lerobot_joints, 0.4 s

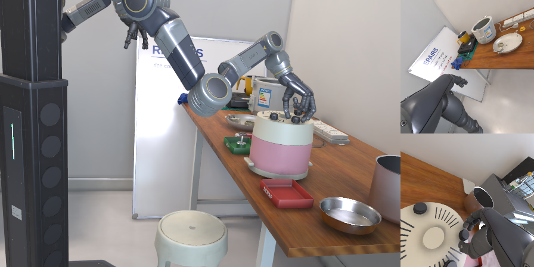R joints 77 45 -59 92 8 -95 59, 425 -546 213, 1 1 -100, 25 -97 0, 32, tips 16 24 124, 24 71 125, 7 70 125, -10 40 65, -21 39 59. L joints 48 66 -59 108 47 -97 37, 513 217 348, 0 0 -100, -100 0 0, 96, tips 15 12 123, 23 -106 124, 6 -106 125, -10 -40 66, -21 -39 60. Torso joints 638. Base. Camera -701 -907 460, 81 51 -28, 55 -83 9
{"right_j1.pos": 77.2, "right_j2.pos": 45.1, "right_j3.pos": -59.2, "right_j4.pos": 92.4, "right_j5.pos": 7.9, "right_j6.pos": -95.2, "right_j7.pos": 58.9, "right_grip.pos": 33, "right_thumb_x.pos": 15.5, "right_thumb_y.pos": 23.6, "right_thumb_z.pos": 124.1, "right_index_x.pos": 23.9, "right_index_y.pos": 70.6, "right_index_z.pos": 125.3, "right_middle_x.pos": 6.7, "right_middle_y.pos": 70.1, "right_middle_z.pos": 124.9, "right_ring_x.pos": -9.7, "right_ring_y.pos": 40.4, "right_ring_z.pos": 65.3, "right_little_x.pos": -21.3, "right_little_y.pos": 39.3, "right_little_z.pos": 59.0, "left_j1.pos": 48.1, "left_j2.pos": 66.4, "left_j3.pos": -58.5, "left_j4.pos": 107.6, "left_j5.pos": 46.6, "left_j6.pos": -97.3, "left_j7.pos": 37.2, "left_grip.pos": 100, "left_thumb_x.pos": 15.1, "left_thumb_y.pos": 12.3, "left_thumb_z.pos": 123.0, "left_index_x.pos": 23.2, "left_index_y.pos": -105.5, "left_index_z.pos": 124.3, "left_middle_x.pos": 5.9, "left_middle_y.pos": -106.2, "left_middle_z.pos": 125.3, "left_ring_x.pos": -10.0, "left_ring_y.pos": -40.3, "left_ring_z.pos": 66.4, "left_little_x.pos": -21.0, "left_little_y.pos": -38.6, "left_little_z.pos": 59.9, "t1.pos": 638.1, "forward.pos": 0.0, "left.pos": 0.0, "turn_left.pos": 0.0}

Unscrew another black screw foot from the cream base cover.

{"right_j1.pos": 69.3, "right_j2.pos": 47.1, "right_j3.pos": -56.9, "right_j4.pos": 86.2, "right_j5.pos": 2.4, "right_j6.pos": -105.0, "right_j7.pos": 75.7, "right_grip.pos": 33, "right_thumb_x.pos": 15.6, "right_thumb_y.pos": 23.4, "right_thumb_z.pos": 124.2, "right_index_x.pos": 23.8, "right_index_y.pos": 70.3, "right_index_z.pos": 125.3, "right_middle_x.pos": 7.0, "right_middle_y.pos": 69.7, "right_middle_z.pos": 124.6, "right_ring_x.pos": -9.7, "right_ring_y.pos": 40.4, "right_ring_z.pos": 66.2, "right_little_x.pos": -20.6, "right_little_y.pos": 39.0, "right_little_z.pos": 59.0, "left_j1.pos": 48.2, "left_j2.pos": 66.3, "left_j3.pos": -58.5, "left_j4.pos": 107.8, "left_j5.pos": 46.6, "left_j6.pos": -97.4, "left_j7.pos": 37.3, "left_grip.pos": 100, "left_thumb_x.pos": 15.1, "left_thumb_y.pos": 12.0, "left_thumb_z.pos": 123.1, "left_index_x.pos": 23.1, "left_index_y.pos": -105.7, "left_index_z.pos": 124.2, "left_middle_x.pos": 6.0, "left_middle_y.pos": -106.2, "left_middle_z.pos": 125.3, "left_ring_x.pos": -10.1, "left_ring_y.pos": -40.5, "left_ring_z.pos": 66.3, "left_little_x.pos": -20.7, "left_little_y.pos": -38.5, "left_little_z.pos": 59.9, "t1.pos": 638.2, "forward.pos": 0.0, "left.pos": 0.1, "turn_left.pos": 0.0}
